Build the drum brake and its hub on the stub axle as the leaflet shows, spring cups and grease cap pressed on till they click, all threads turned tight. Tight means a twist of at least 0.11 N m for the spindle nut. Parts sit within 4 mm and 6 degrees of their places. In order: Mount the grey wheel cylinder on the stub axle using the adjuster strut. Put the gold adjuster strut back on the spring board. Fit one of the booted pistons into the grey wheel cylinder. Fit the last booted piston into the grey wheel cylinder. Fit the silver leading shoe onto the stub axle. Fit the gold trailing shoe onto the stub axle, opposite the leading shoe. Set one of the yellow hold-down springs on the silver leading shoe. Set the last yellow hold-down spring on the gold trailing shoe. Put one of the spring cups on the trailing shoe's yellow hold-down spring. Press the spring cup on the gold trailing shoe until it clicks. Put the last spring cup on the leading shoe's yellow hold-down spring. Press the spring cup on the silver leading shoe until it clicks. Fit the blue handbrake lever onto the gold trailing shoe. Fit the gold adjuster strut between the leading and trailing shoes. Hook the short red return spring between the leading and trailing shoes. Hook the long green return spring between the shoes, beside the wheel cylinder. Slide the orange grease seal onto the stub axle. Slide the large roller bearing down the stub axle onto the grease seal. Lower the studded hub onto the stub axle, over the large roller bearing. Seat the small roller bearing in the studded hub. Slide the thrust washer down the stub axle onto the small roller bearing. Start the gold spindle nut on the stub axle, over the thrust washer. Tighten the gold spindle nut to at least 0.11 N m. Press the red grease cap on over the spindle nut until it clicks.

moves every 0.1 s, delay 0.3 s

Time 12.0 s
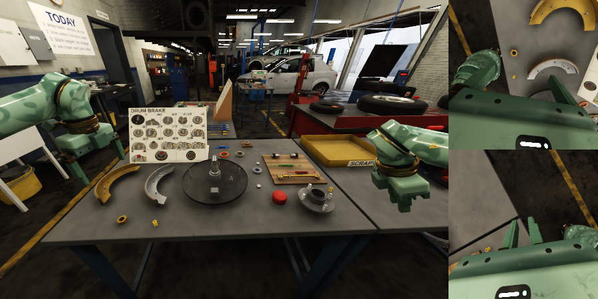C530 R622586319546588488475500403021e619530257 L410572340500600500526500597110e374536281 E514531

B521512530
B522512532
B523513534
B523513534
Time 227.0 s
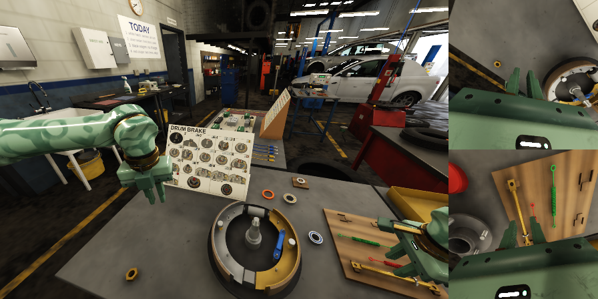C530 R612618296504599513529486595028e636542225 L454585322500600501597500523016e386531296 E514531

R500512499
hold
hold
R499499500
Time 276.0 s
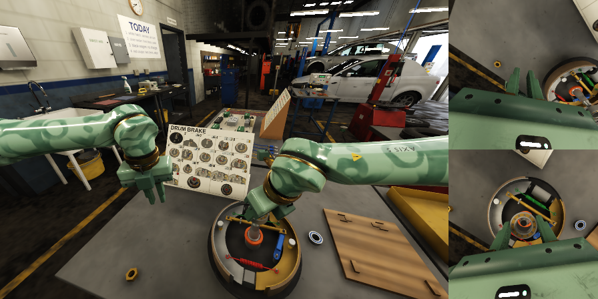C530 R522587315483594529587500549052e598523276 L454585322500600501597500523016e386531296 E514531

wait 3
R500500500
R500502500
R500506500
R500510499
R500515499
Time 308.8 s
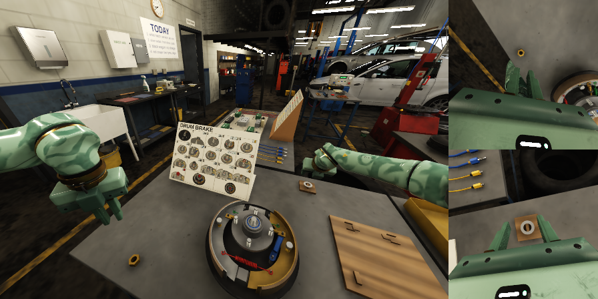C530 R602614386520582554594500465056e607548290 L433585308500600501589500546016e373531265 E500531

hold
R499499499
hold
hold
hold
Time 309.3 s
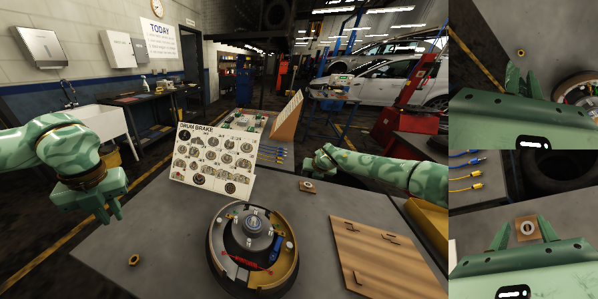C530 R602614386520582554594500465056e607548290 L433585308500600501589500546016e373531265 E500531

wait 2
R500512497500501500500
R501524495
R501527496500501500500
R500523497500501500500
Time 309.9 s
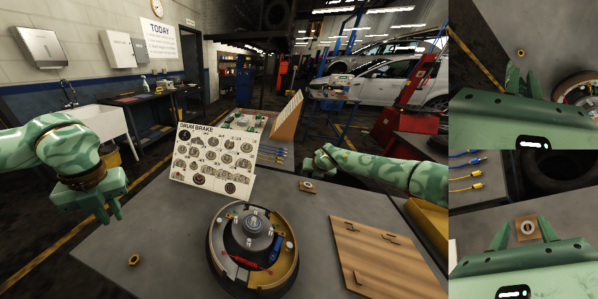C530 R602614386520582554594500465056e607548290 L433585308500600501589500546016e373532265 E500531

R500517498
R500511498
R500505499
hold
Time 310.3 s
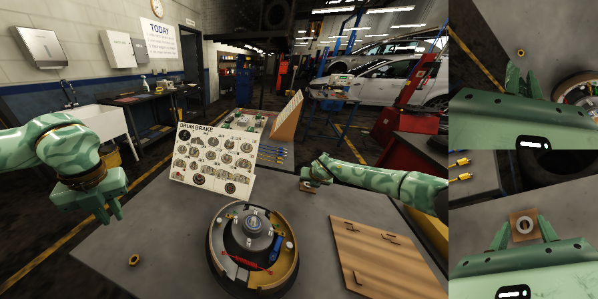C530 R602626385521582553593500464056e606554290 L433585308500600501589500546016e373531265 E500531

hold
R500500499500500500473
hold
R500499500
R500499500
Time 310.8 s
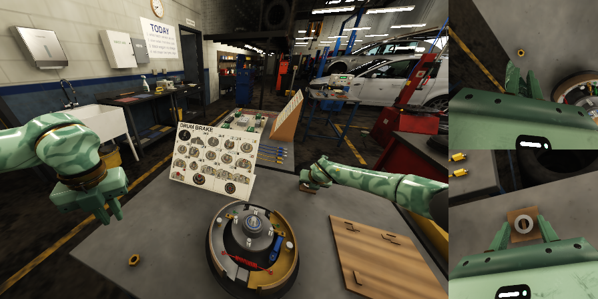C530 R602628385521582553593500464056e605556290 L433585308500600501589500546016e373531265 E500531

hold
hold
R500493499
R499485498
R493476493500496500500e511482494
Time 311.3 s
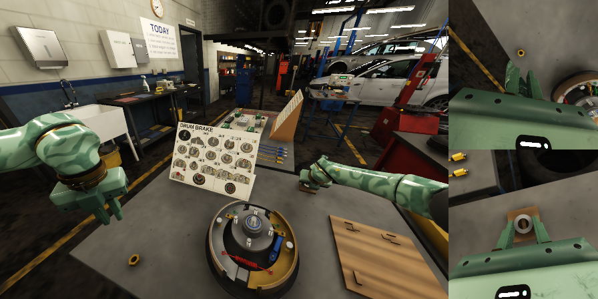C530 R602628385521582553593500464037e605556290 L433585308500600501589500546016e373531265 E500531

R484471487500491500500e517477488
R472472477500484500500
R461476468499479500500
R456477463499476500500
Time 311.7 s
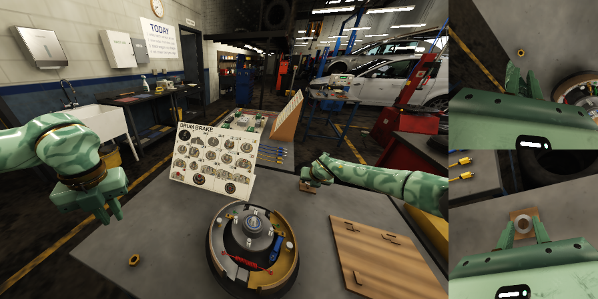C530 R600622383520582554594500466037e608552289 L433585308500600500589500546016e373531265 E500531

R454478462499474501500
R453479461499473501500
R452479460499474501500
R453478461499475501500e507489490
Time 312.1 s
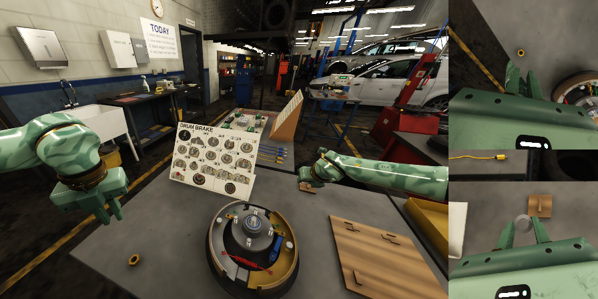C530 R585611371504582558600499494037e618544281 L433585308500600500589500546016e373532265 E500531

R453478461499474500500e505486492
R454479460499474500500
R453478458499473501500
R453478458499473501500
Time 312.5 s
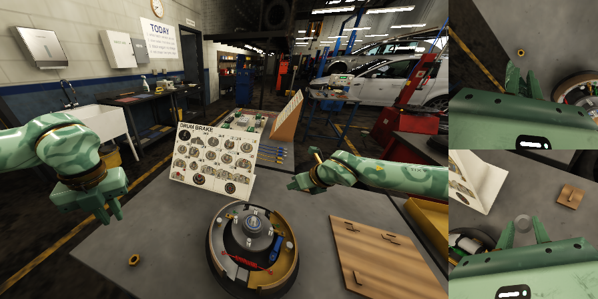C530 R564601354482582555595500532037e623539274 L433584308500600500589500546016e373531265 E500531

R454478459499474501500
R453479458499474500500
R455482459500474500500e489488512
R461492463500477501500e489492513
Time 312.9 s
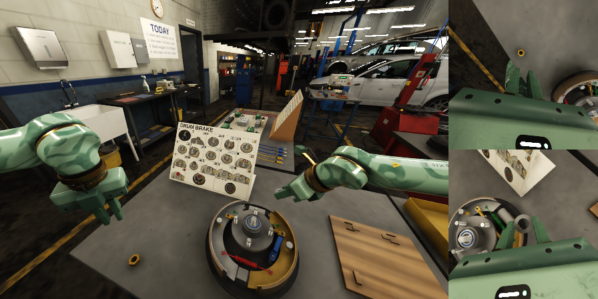C530 R544592337462582543575499566037e623535273 L433585308500600501589500546016e373532266 E500531

R469501470499482501500e488498513
R480508481499488501500e492503510
R490509491
R497506496500498500500
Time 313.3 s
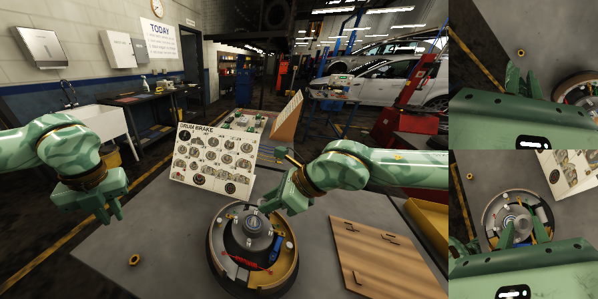C530 R526585320450582527546499589037e619531277 L433585308500600501589500546016e373532266 E500531

R499502498500499500500
hold
hold
hold
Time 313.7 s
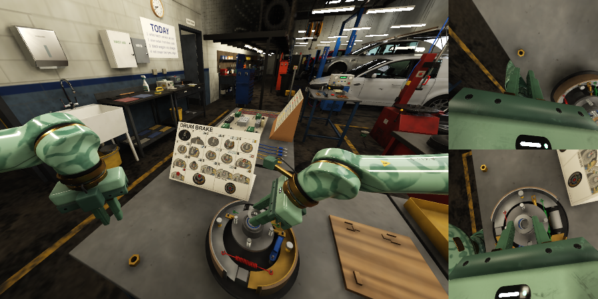C530 R520588314447582521536500593037e617531280 L433584307500600501589500546016e373531265 E500531

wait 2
R501500502
R501502503
R500506502
R500509500
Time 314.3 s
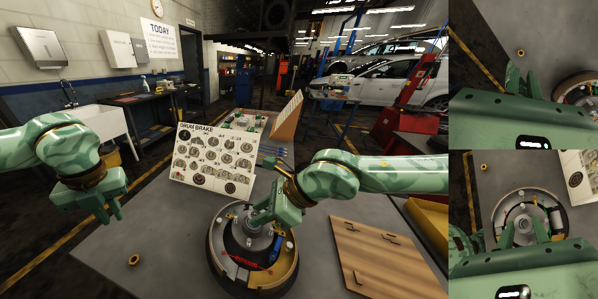C530 R520588314446582520536500593037e617532280 L433584308500600501589500546016e373531265 E500531

R500510499
R500509499
R500505499
hold
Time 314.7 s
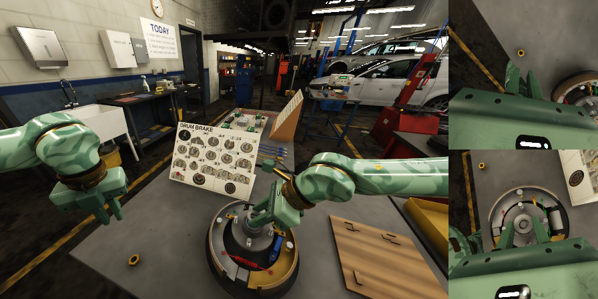C530 R520591315446582520536500593037e616533281 L433584308500600501589500546016e373531265 E500531

hold
R500499500500500500510
R500499500500500500507
hold
hold
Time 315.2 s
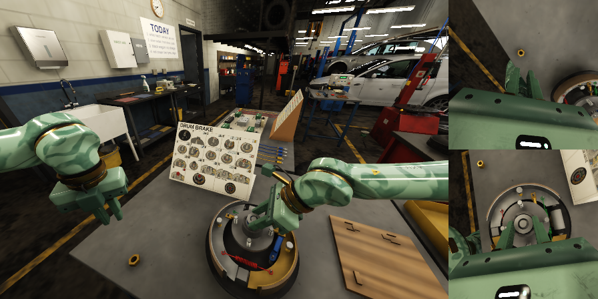C530 R520594315446582520536500593037e616534281 L433584308500600501589500546016e373531265 E500531

hold
hold
R501494499 L500506499500494500500
R504487499 L499515498500486500529
R514482495 L498526498500476500500
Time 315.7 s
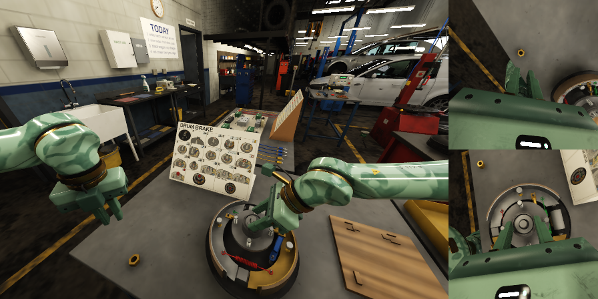C530 R520593315446582520536500593044e616534281 L433584308500600501589500546016e373531265 E500531

R527482490 L498535497500468500500
R543487484 L498540496500463500500
R555493480 L498543496500461499500
R560496478 L498542496500461499500
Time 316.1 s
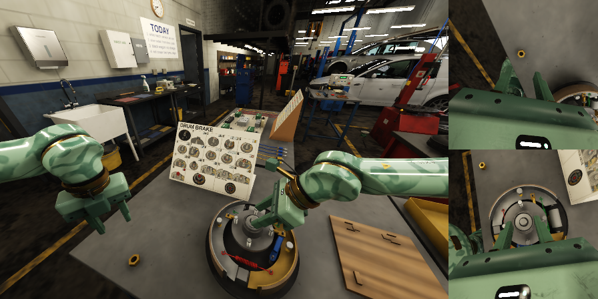C530 R523589314446582520536500593044e619532278 L432591307500600500577500564045e373535265 E500531

R560497478 L498538497501464500500
R561497478 L498530498501472500500
R560497478499500499500 L499518498500483500500
R559498479 L499508498500492500500
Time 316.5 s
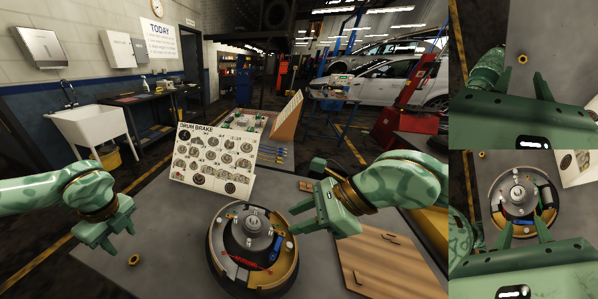C530 R545585306446582521536500593044e634537254 L431610306500600499530501595045e371544265 E500531

R554498481e498523451
R540499485 L500500500
R526500490
R513500495
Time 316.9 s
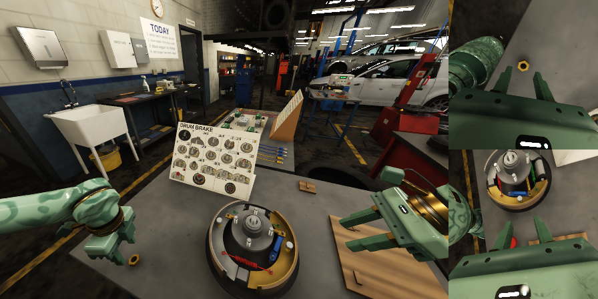C530 R571583297446581521536499593044e639548225 L431619305500600499500501600045e372549265 E500531

hold
hold
hold
hold
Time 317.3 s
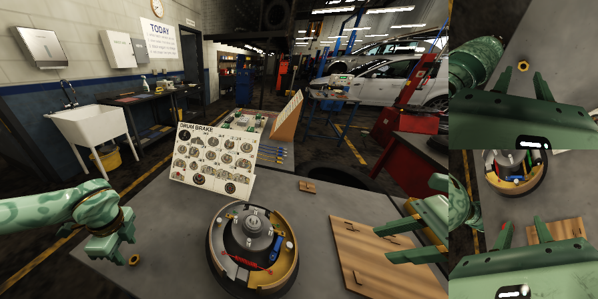C530 R583583292446582521536500593044e638553215 L431619305500600500500500600045e372549265 E500531

R501500500
hold
hold
R500500500
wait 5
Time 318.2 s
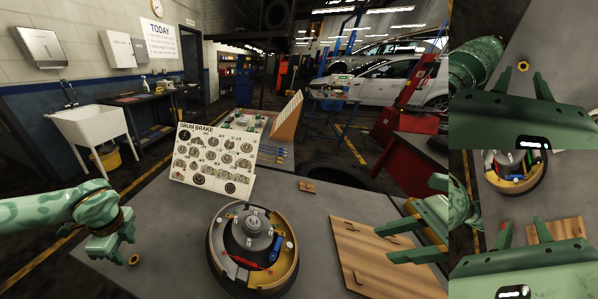C530 R584583292447582520536500593044e638553215 L431619305500600500501500600045e372549265 E500531

L502512500
L504524501
R500500500 L503526501
L501522500
L501517499
L501511499
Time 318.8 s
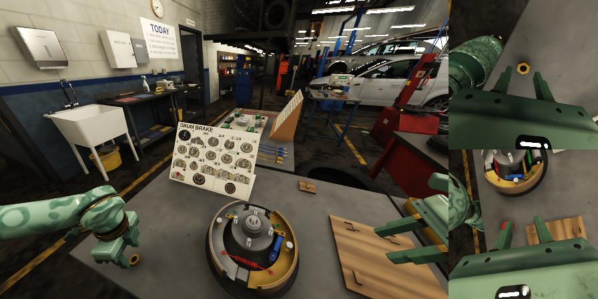C530 R584583292447582520536500593044e638553215 L432626305500600500501500600045e373551267 E500531

L500506500
hold
hold
L500499499501500499473
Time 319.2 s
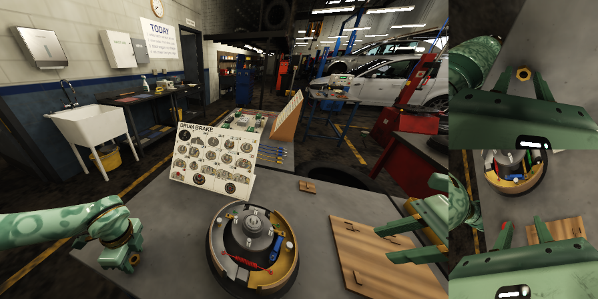C530 R584583292447582520536500593044e638553215 L432633305500600500501500600045e374555268 E500531

hold
L500500500500500500500
hold
hold
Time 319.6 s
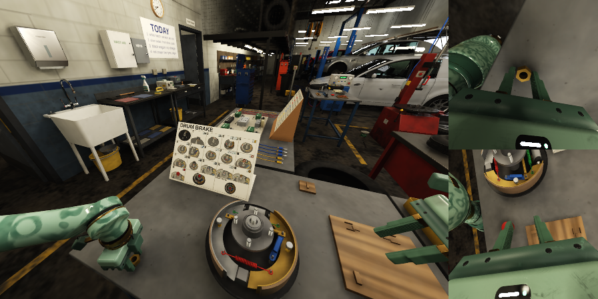C530 R584583292447582520536500593044e638553215 L432633305501600500501500600026e374555268 E500531

hold
hold
L501493500
L503485500500499500500
L513477501500495500500
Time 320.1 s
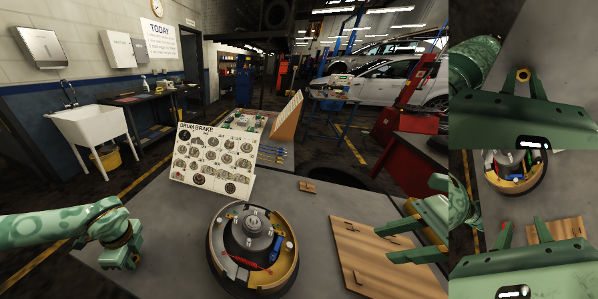C530 R584583292447582520536500593044e638553215 L432633305500600500501500600026e374555268 E500531

L525471502500490500500e511489518
L538469504500485500500
L548471504499481500500
L553473505499479500500
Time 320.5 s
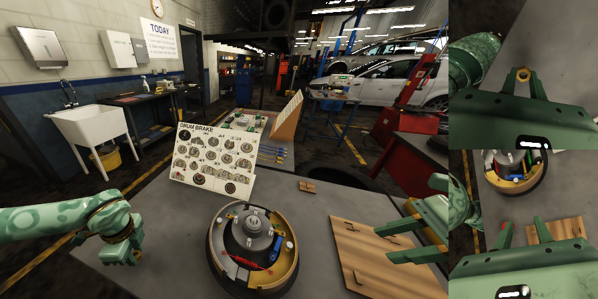C530 R584583292447582520536500593044e638553215 L436626306500600500495500600026e374553269 E500531

L554473505500479499500
L554472505501479499500
L554472505500479499500
L554472505500479499500
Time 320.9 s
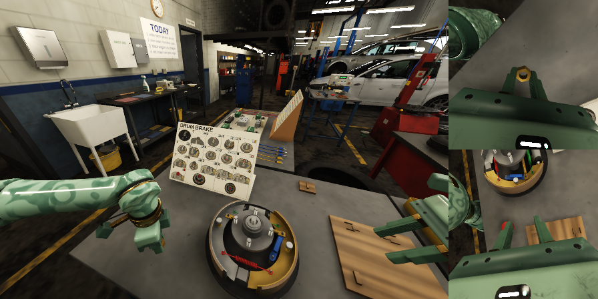C530 R584583292447582520536500593044e638553215 L457613308500600499466500594026e386550284 E500531

L554472505500479500500
L554472504500479500500
L555472504500478499500
L554474505501478499500
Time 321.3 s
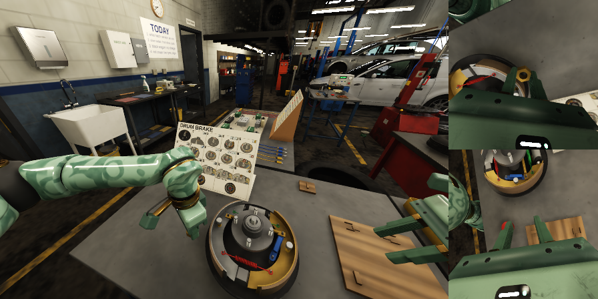C530 R584583292447582520536500593044e638553215 L481601310500600500438500578026e406547298 E500531

L553478505501479499500
L547488505501482499500
L539499504501485499500
L524506503501490500500
